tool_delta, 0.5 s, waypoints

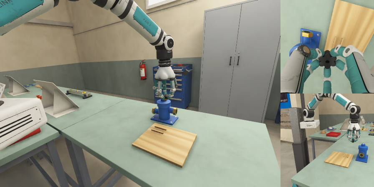R 115 222 646, 0 100 0, -98 0 -22, 37, tips 0 -24 146, 23 -8 146, 16 22 146, -16 22 146, -25 -8 146. Base. Camera 418, -2 30 95, 100 8 0

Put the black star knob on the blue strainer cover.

R406473498500500467486t500510495i488506494m490487493r510486492l515505492 B500500501
